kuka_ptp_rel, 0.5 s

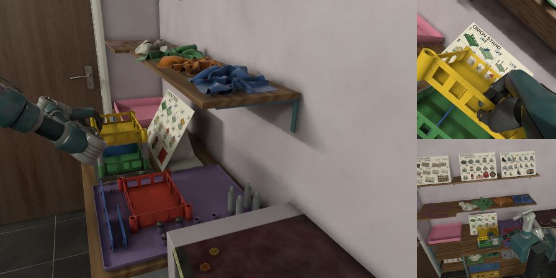R joints 49 3 -83 106 -17 -109 83, 486 139 180, 45 -6 -89, 88 -14 45, 1, tips 16 37 124, 21 55 126, 4 51 124, -13 48 121, -28 58 109. Torso joints 745. Base. Camera -67 -1144 679, 64 67 -38, 73 -69 1

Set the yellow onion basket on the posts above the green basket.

PTP_REL {A1 1.84, A2 -0.49, A3 0.63, A4 1.27, A5 1.63, A6 -1.86, A7 -0.77}
GRIP(22.3)
SET_thumb({thumb_x -0.6, thumb_y -11.8, thumb_z 0.2})
SET_index({index_x 0.0, index_y 12.6, index_z 0.4})
SET_middle({middle_x -0.1, middle_y 14.6, middle_z 1.3})
SET_ring({ring_x 0.0, ring_y 18.9, ring_z 0.9})
SET_little({little_x -0.2, little_y 9.6, little_z 0.2})
